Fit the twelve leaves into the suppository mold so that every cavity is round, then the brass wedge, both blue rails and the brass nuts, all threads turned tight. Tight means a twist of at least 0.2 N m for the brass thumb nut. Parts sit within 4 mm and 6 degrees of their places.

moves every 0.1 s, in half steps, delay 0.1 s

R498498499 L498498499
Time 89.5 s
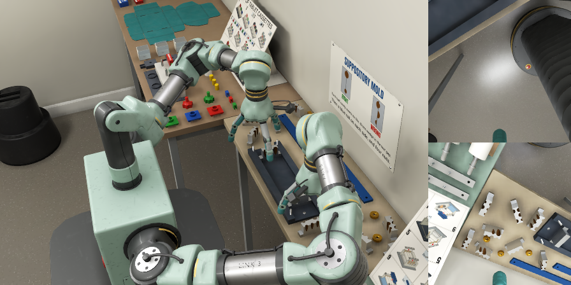C538 R540722460500600500472500596142t500418647i571541647m429541647e537684394 L513726540500600500528500404142t500582647i571459647m429459647e471684593

E490504
E466513
E437524
E418531
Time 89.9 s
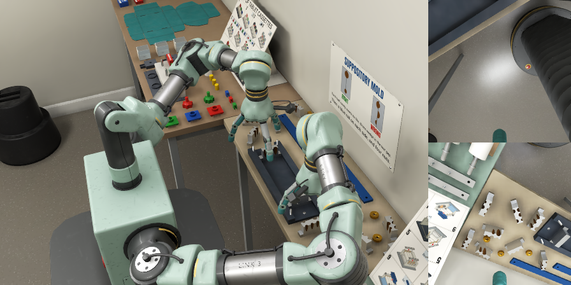C538 R541722460500600500473500596142t500418647i571541647m429541647e537684394 L513726540500600500528500404142t500582647i571459647m429459647e471684593

E421530
E445520
hold
hold
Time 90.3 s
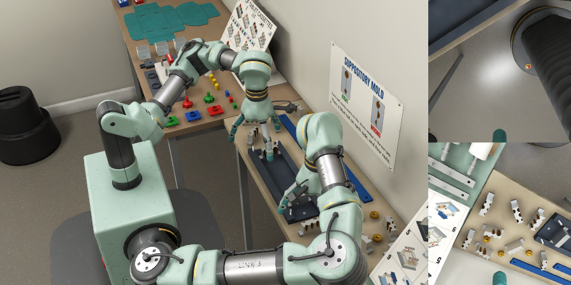C538 R541722460500600500473500596142t500418647i571541647m429541647e537684394 L513726540500600500528500404142t500582647i571459647m429459647e471684593

hold
hold
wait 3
B502506500
B505516500
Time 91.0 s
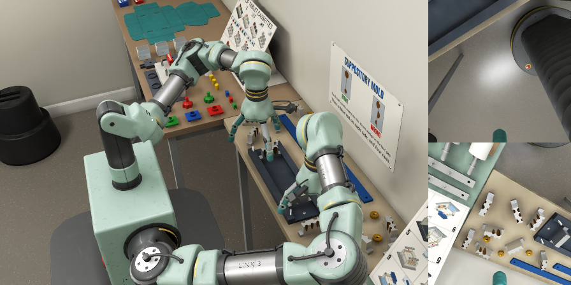C538 R541722460500600500473500596142t500418647i571541647m429541647e537684394 L513726540500600500528500404142t500582647i571459647m429459647e471684593

B510528500
B514539500
B517549500
B519556500
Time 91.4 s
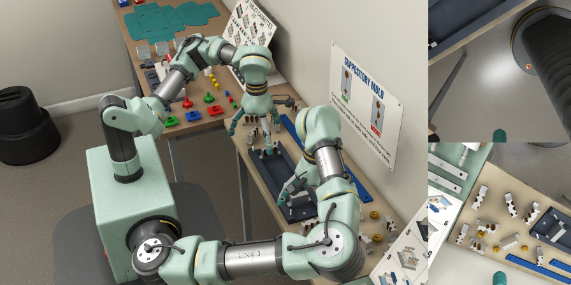C538 R541722470500600501472499596142t500418647i571541647m429541647e537684405 L513726549500600500527500404142t500582647i571459647m429459647e471684604

B520561500
B521564500
B522565500
B522562500
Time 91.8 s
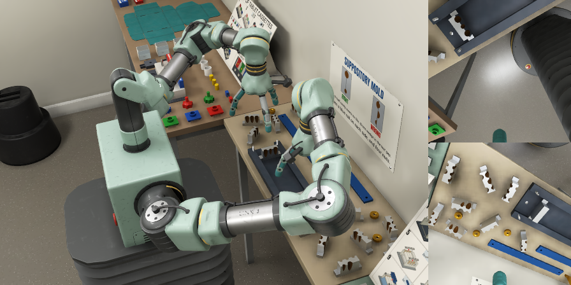C538 R542722497500600500473500596142t500418647i571541647m429541647e538684430 L515726576500600500528500404142t500582647i571459647m429459647e472684630

B520558500
B517552500
B515544500
B511533500
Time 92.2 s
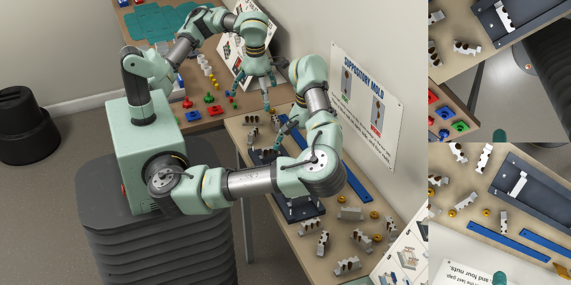C538 R544722524500600500473500596142t500418647i571541647m429541647e540684456 L516726603500600499528500404142t500582647i571459647m429459647e474684655

B507522500
hold
hold
hold
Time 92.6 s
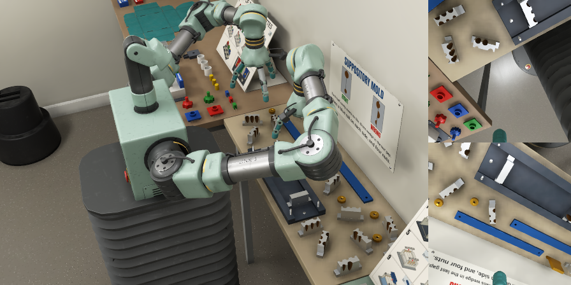C538 R544722534500600500473500596142t500418647i571541647m429541647e540684466 L516726613500600499528500404142t500582647i571459647m429459647e475684665

hold
hold
L498500508
hold
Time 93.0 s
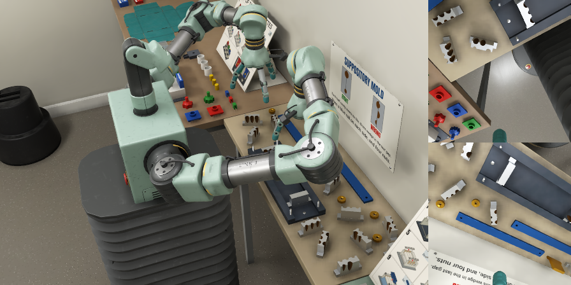C538 R544722532500600500473500596142t500418647i571541647m429541647e540684466 L516726612500600500527500404142t500582647i571459647m429459647e474684665

hold
hold
hold
R499490498e501494502 L499490498e502494499
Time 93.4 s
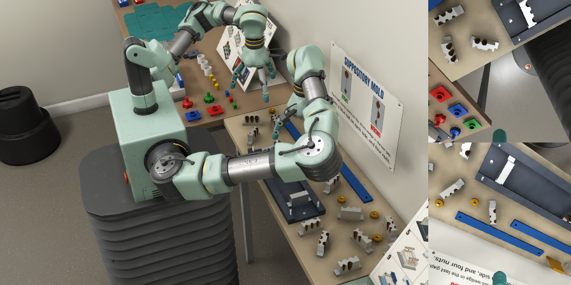C538 R544722533500600500473500596142t500418647i571541647m429541647e540684466 L516726612500600500528500404142t500582647i571459647m429459647e474684666

R498478499e501480502 L498478499e502480499
R498458501e501462502 L498460499e502462499
R498440499e499446504 L498440499e502446499
R496428499e499436504 L496428499e501436496
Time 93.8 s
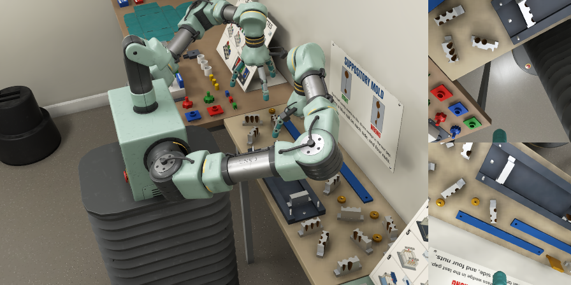C538 R544719533500600500473500596142t500418647i571541647m429541647e540682466 L517724612500600500527500404142t500582647i571459647m429459647e474681666

R497430497e499436504 L496430499e503438497
R496432499e499438504 L499432498e503438497
R498442499e501444502 L499442498e504444499
R498440499e501442502 L498440499e504442499
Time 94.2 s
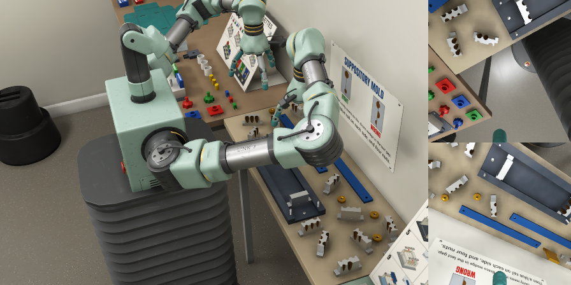C538 R544709533500600500473500596142t500418647i571541647m429541647e540672467 L516713612500600500528500404142t500582647i571459647m429459647e474672665

R498440499e501440502 L498438499e502440499
R498438499e501442502 L498438499e502440499
R499446498e504448501 L496446499e504448499
R497462497e504462501 L496462499e504462501
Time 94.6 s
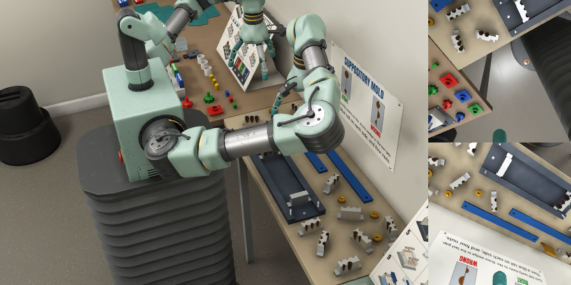C538 R544700533500600500473500596142t500418647i571541647m429541647e540663467 L517704612500600500527500404142t500582647i571459647m429459647e474663665

hold
hold
hold
R498496499 L499496498
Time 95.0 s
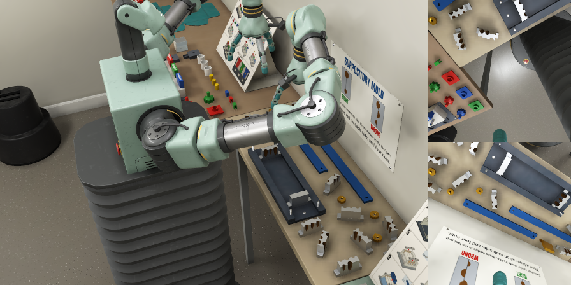C538 R544696533500600500473500596142t500418647i571541647m429541647e540658466 L516700612500600500528500404142t500582647i571459647m429459647e474658666

hold
hold
R499498498500498500500t500501500i499500500m501500500 L498498499t500499500i499500500m501501500
R508506494500486500500t500509500i492496500m508496500 L505512504496494499500t500491500i492505500m508505500
R522518488499472502500t500512500i490494500m510494500 L513532512492488498500t500488500i490506500m510506500
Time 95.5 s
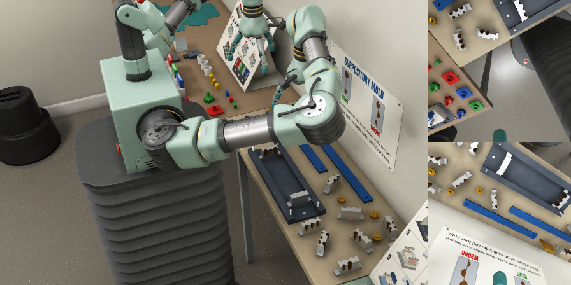C538 R544696533500600500472500596142t500418647i571541647m429541647e540658466 L516700612500600500528500404142t500582647i571459647m429459647e474658666

R542536477499446504500t500511500i491494500m509494500 L531566523487476494500t500489500i490506500m510506500
R557552466497424503500t500508499i491495499m509495499 L543594533483466493500t500492500i491505500m509505500
R569568455496402505500t500506500i491495500m509495500 L527624535478456490500t500494500i490506500m510505500
R572578446495386505500t500505500i491495500m509495500 L503642532477448487500t500495500i490506500m510505500
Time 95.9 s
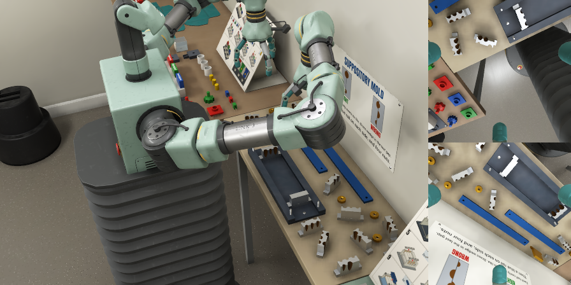C538 R549700531498600499452500588121t500431647i559534647m441534647e540659464 L520708615502600495537494407121t500569647i559466647m441466647e473665669

R571584439495378505500t500506500i490494500m510494500 L477654529476444483500t500495500i490505500m510505500
R570588437493374502500t500507500i490494500m510494500 L468658526476444481500t500493500i491505500m509506500
R570590437494372500500t500508500i496498500m504498500 L466660526477444479500t500492500i496502500m504503500
R572594437494370500500t500508500i496498500m504498500 L470660525477444477500t500492500i496502500m504503500
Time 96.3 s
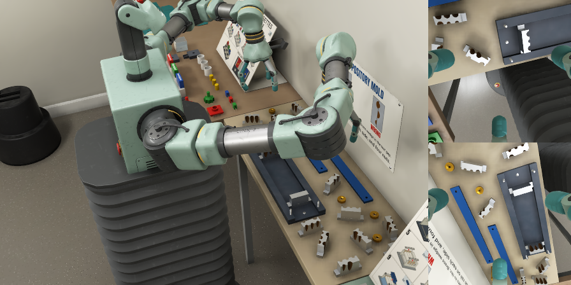C538 R562715521498600494407500537095t500440647i546527647m454527647e539663458 L520734620514598483562478425096t500560647i546473647m454473647e459689678

R576596438492370500500t500508500 L476654524479446477500t500492500
R578600437492370498500t500498500i495497500m505497500 L481642522481450478500t500501500i495503500m505503500
R578602437493372496500t500499500i499499500m501499500 L485616516487460482500t500501500i499501500m501500500
R578602437493372494500t500499500i499499500m501499500 L488586511490470485500t500497500
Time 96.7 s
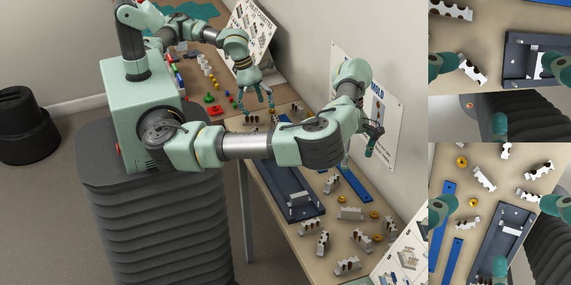C538 R572728513502600491402500479087t500447647i544526647m456526647e539667455 L518755623528594479576465445087t500553647i544474647m456475647e447700681

R576604436493372494500t500506499i495497499m505497499 L492552506t500496499i496502499m503502499
R577606435494370492500t500503500i501501500m499500500 Lt500497500i501500500m499500500
R577610435496370493500t500503500i498499500m502499500 Lt500498500
R577610435496372491500i503502500m497502500 L498500499500498500500t500499500
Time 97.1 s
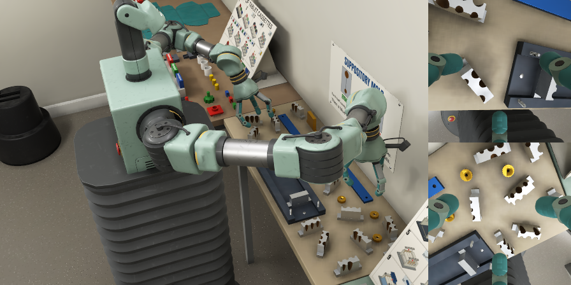C538 R585744504510599492437500422081t500448646i540523646m460523646e538674451 L517766625537591480580458456082t500551647i541476646m458476646e440706681

R573604440498378491500 Lm499499500
R568596444500388492500
R555576453500408492500
R541558466500430494500
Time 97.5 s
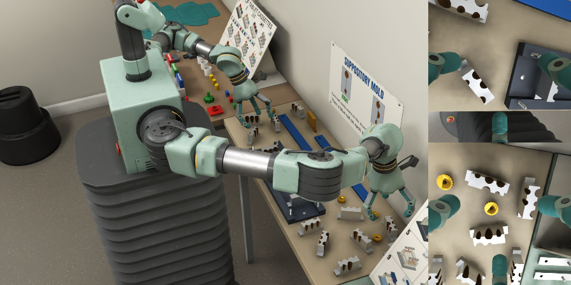C538 R597761495516599500497500400084t500449647i543525646m457525646e538683448 L517766625537591480580458457085t500550647i543475647m457475647e440706681

R525534478500456494500
L496498499
hold
hold
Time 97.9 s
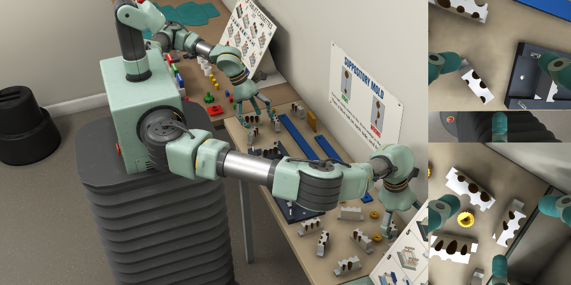C538 R602768491518598505527500404085t500449647i543525646m457525646e537688447 L517766625537591480580458457085t500550647i544475647m456475647e440706681

R498496499500500500500 L498498499
hold
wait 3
R496496501
R496494501 L496496499
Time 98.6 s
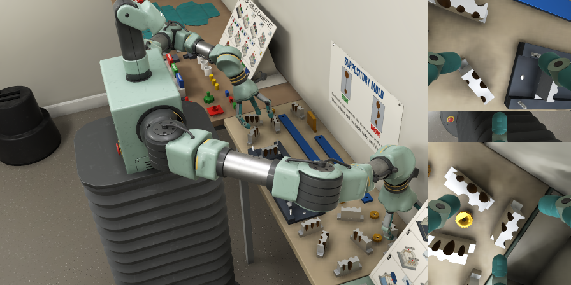C538 R602768491519598505528500404085t500449647i543525646m457525646e537688447 L517766625537591480580458457085t500550647i544475647m456475647e440706681

hold
hold
R496496499 L498496499
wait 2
R488510490t500503500i497498500m503498500 L493510490t500497500i497501500m503502500
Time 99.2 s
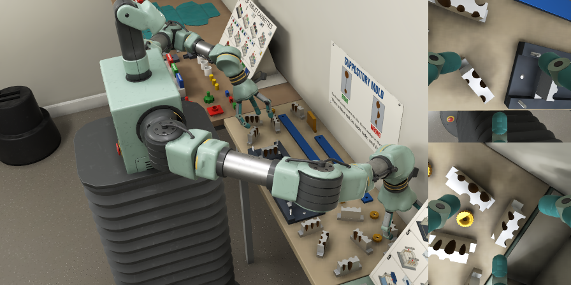C538 R602768491519598505528500404085t500449647i543525646m457525646e537688447 L517766625537591480580458457085t500550647i544475647m456475647e440706681

R480526482i496498500m504498500 L488524482500502500500i496502500m504502500
R477546479t500507499i491495499m508495499 L485546479t500497500i497501500m503501500
R482558482t500502500i498499500m502499500 L488558482t500496500i495503500m504503500
R489560488i501500500m499500500 L493560490t500499500i500500499m500500499
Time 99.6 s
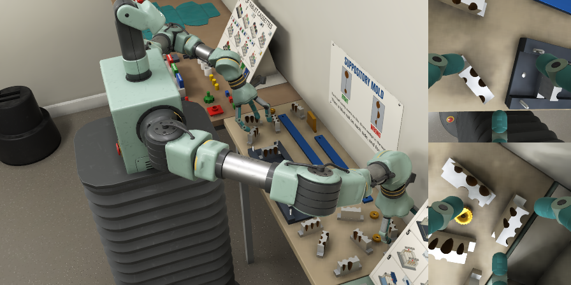C538 R600774488519598505528500404072t500454646i537522646m462522646e536691445 L515772623537591480580458457078t500547647i540477647m460477647e440709680

R493554494t500503501i497498501m503498501 L497554495t500496500i497502500m503502500
R496542499t500512500i490494500m510494500 L496540499t500489500i491505500m510505500
R498526499i490494500m510494500 L496528499t500488500i490506500m510506500
R498514499t500505500i498499500m502499500 Lt500492500i493504500m507504500
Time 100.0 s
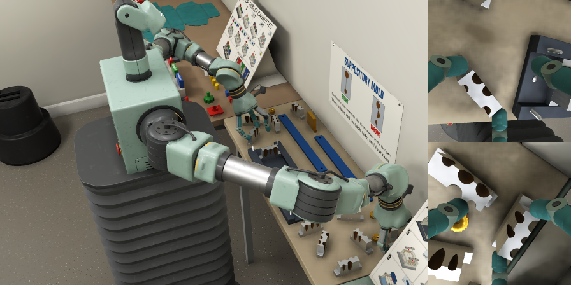C538 R599781488518598505528500404064t500460647i535520647m465520647e536694446 L515779622537591479580458456065t500540647i535480647m465480647e440712679

Rt500499499i496499499m504499499 L496506499t500500499i497501499m503501499
Rt500501499i491497498m509497498 Lt500499499i492503498m508503498
R499500498t500505498i487494497m513494497 L498500499t500495498i488505497m512505497
Ri487494497 Li488505497
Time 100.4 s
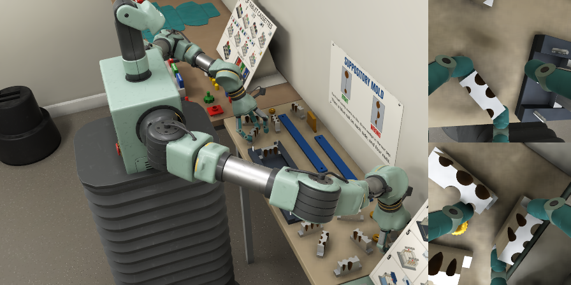C538 R599782488519598505528500404061t500464646i535518647m466518646e536695446 L515780622537591480580458456059t500536646i534483646m466483646e440713679

R497496497 L498496501
R497486497 L498486501m511503497
R498472499 L498470501
R498450499 L498448499501500498500
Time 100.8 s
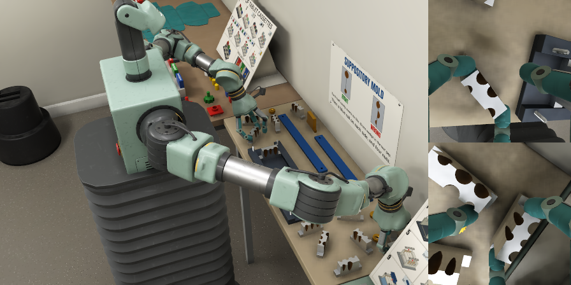C538 R599782487518598505528500404055t500468645i534515646m466515646e536695446 L515780622537591480580458457054t500531645i534485646m467485646e440713679

R496430501500502500500 L496432501501502498500
R488418513500512500500i488498497m512498497 L492420512501514498500
R475418530500528500500 L488418526500528500500
R457436554500550500500 L482436549500550500500e470432518
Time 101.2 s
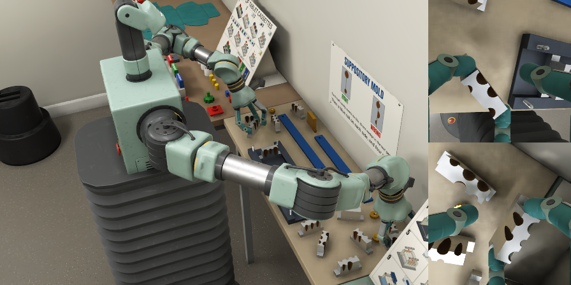C538 R599772488519598505525500403055t500468645i534515646m466515646e535691444 L514770623537590479578457454054t500531645i534485646m467485646e439709680

R443456575500568500500 L477458566499568502500e464440517
R429474594500584500500 L473474580500582500500
R419482608500596500500 L471476585500588500500
R412486618500608500500 L473474580499584498500
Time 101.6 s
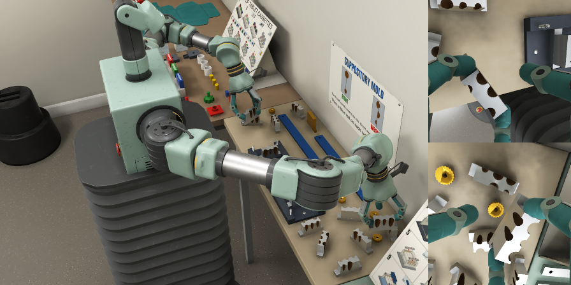C538 R591766499519598498491500400055t500468645i534515646m466515646e537686446 L511764633527591468558459430054t500531645i534485646m467485646e433700683

R406486625500618500500 L478472564498574499500
R401488630500624500500 L483476545498556499500
R398490633500628500500 L488484526
R395492634500628500500
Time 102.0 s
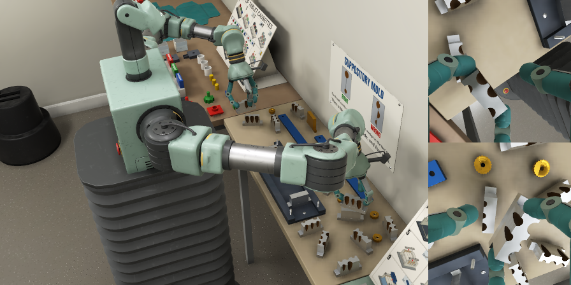C538 R575764521513598487430500429055t500468645i534515646m466515646e544687464 L507760643513591459527458414054t500531645i534485646m467485646e432696684

R395494636500630500500
R395496636500630500500
R395498634500630500500
R398500633500630500500
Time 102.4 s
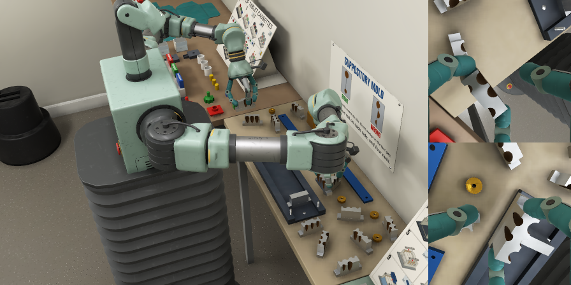C538 R561764539504598482402500481055t500468645i534515646m466515646e546691479 L507760644511591459525458413054t500531645i534485646m467485646e432696684

R398502633500628500500
R398504633499628502500
R396506632499628502500
R399508629499626502500
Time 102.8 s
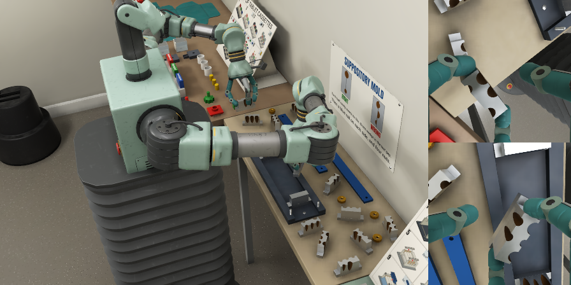C538 R544765562490598484415500553055t500468645i534515646m466515646e545702501 L507760644511591459525458413054t500531645i534485646m467485646e432696684

R403508620500620500500
R414506604500604500500
R433506583500584500500
R453504557502560501500
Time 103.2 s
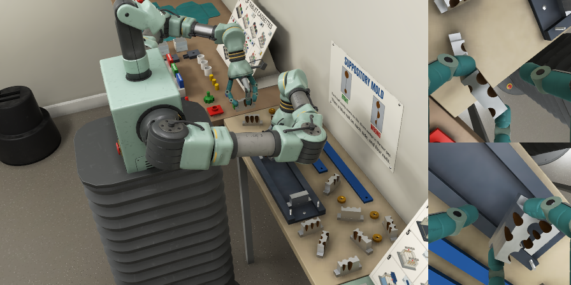C538 R530766580483598491458501591055t500468645i534515646m466515646e539712514 L507760644512591459525458413054t500531645i534485646m467485646e432696684

R472502532
hold
hold
R496496499500502500500
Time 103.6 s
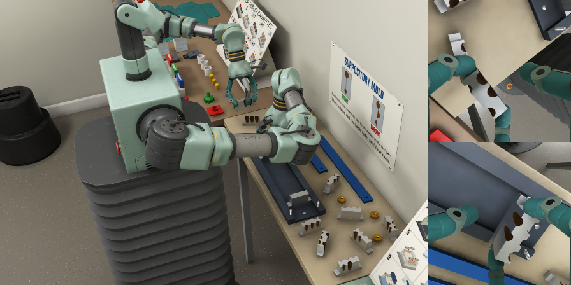C538 R527767584481598495472500596055t500468645i534515646m466515646e537715517 L507760644512591459525458413054t500531645i534485646m467485646e432696683

hold
hold
hold
hold
hold
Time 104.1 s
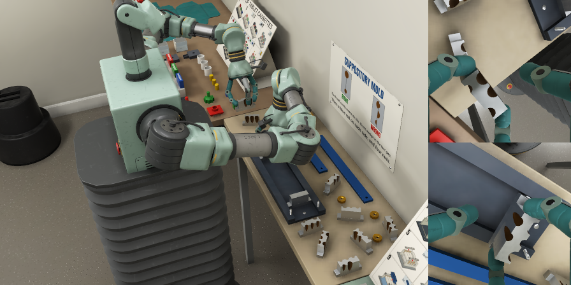C538 R527767584481598494473500596055t500468645i534515646m466515646e537715517 L507760644512591459525458413054t500531645i534485646m467485646e432696684

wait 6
R498508499506500502500
R498522501510500503500e496518491
R498536501
R498544499
R499544498
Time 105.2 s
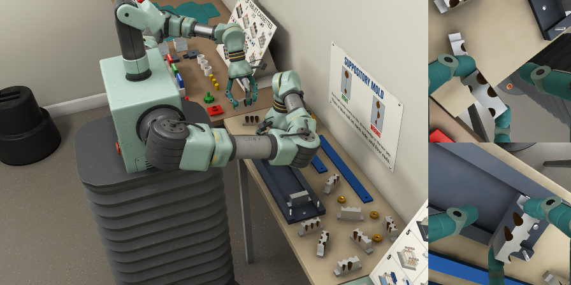C538 R526770585480598498473497596055t500468645i534515646m466515646e537717516 L507760644512591459525458413054t500531645i534485646m467485646e432696684

R499542498
R498534499
R496528499
R496520501
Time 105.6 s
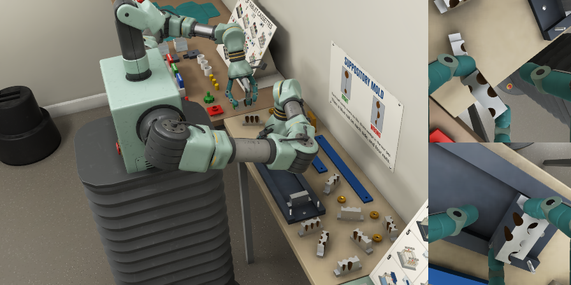C538 R527777585480598498473496596055t500468645i534515646m466515646e535721515 L507760644512591459525458413054t500531645i534485646m467485646e432696684

R497512503
R496506505
Ri489498497m511497497
R498500501t500496501i493500499m507500499
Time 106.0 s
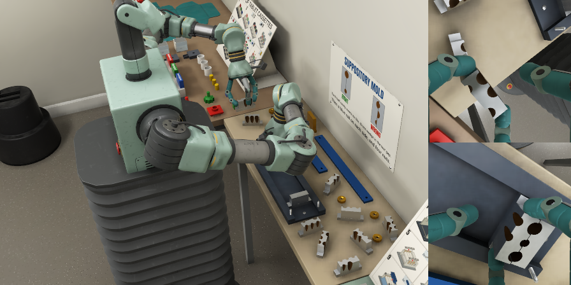C538 R526780586480598498473496596055t500468645i534515646m466515646e534722516 L507760644512591459525458413054t500531645i534485646m467485646e432696684

Rt500489502i502505500m498505500
Rt500485502i507508501m493508501
Rt500488501i508509501m492509501
Ri507508500m493508500
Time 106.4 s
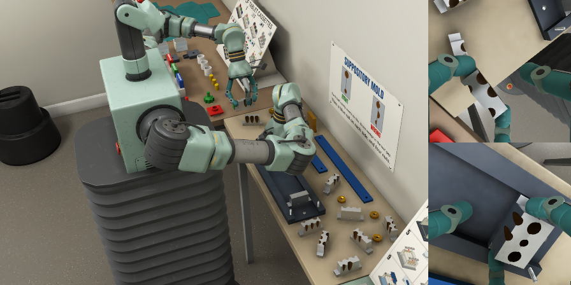C538 R526780586480598499473496596066t500459646i536518646m464518646e534723516 L507760644512591459525458413054t500531645i534485646m467485646e432696683

R497494497i503503500m498504500
R497484495t500497500i503502500m496504500
R497470495t500497500m498502500
R499450496m498501500
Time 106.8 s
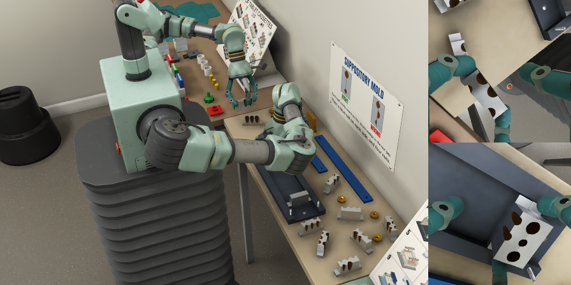C538 R526779586480598498473496596081t500452647i542524647m458525647e534722516 L507760644512591459525458413054t500531645i534485646m467485646e432696684

R501436496501498498500
R514438487497494495500
R529452473493488494500
R557466452487478488500
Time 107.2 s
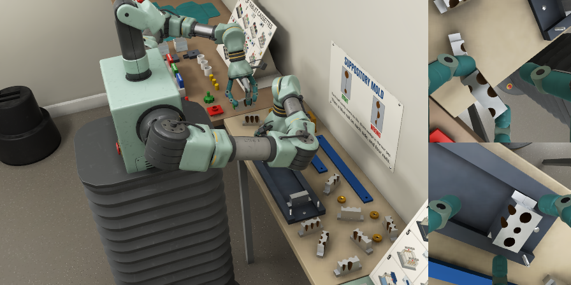C538 R527771585482598498471497596085t500450647i544525647m456526647e537716516 L507760644512591459525458413054t500531645i534485646m467485646e432696684

R582474432480468482500
R606476414476458474500
R622478400473452470500
R631482392473450465500
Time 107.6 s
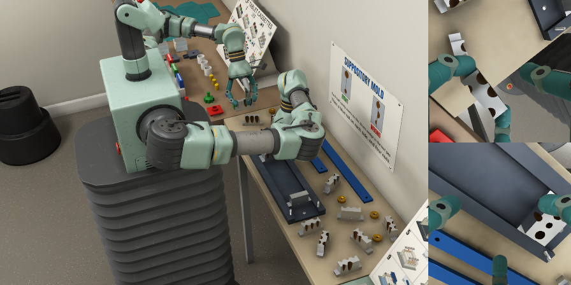C538 R537768577490599488459507591085t500450647i544525647m456526647e541708514 L507760644512591459525458413054t500531645i534485646m467485646e432696684

R634488388473450463500
R626494392477452464500
R616500400481458465500e516454452
R594504419485466471500
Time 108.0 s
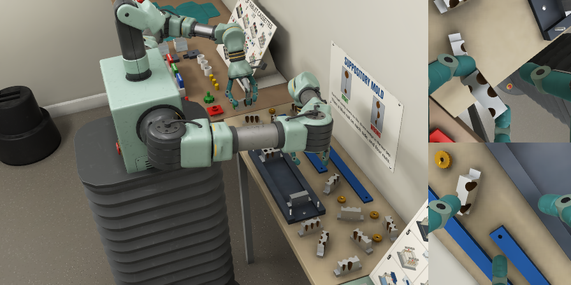C538 R558766561513596475440528575085t500450647i544525647m456526647e545697506 L507760644512591459525458413054t500531645i534485646m467485646e432696684

R571504439490474476500
R542502462494484486500
R521500479
hold
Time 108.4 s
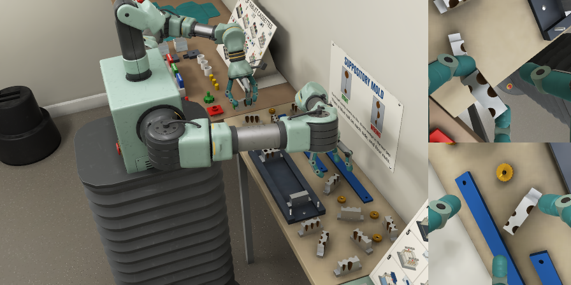C538 R572767550530591472433541563085t500450647i544525647m456526647e546692499 L507760644512591459525458413054t500531645i534485646m467485646e432696684

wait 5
R499498496
hold
hold
hold
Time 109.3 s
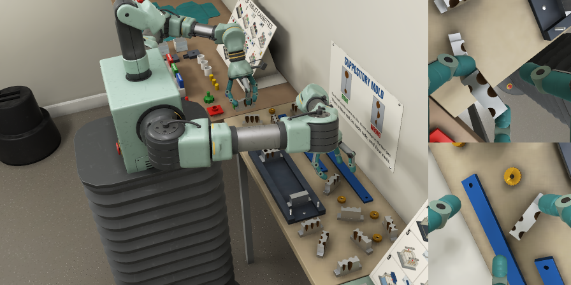C538 R573767549531591472433542561085t500450647i544525647m456526647e546692499 L507760644512591459525458413054t500531645i534485646m467485646e432696684

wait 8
R497510497t500503500i497499500m503498500
R497524497500498500500i496498500m504497500e498512514
R497544497i497499500m503498500e497518518
R497556497t500503500i496498500m504498500
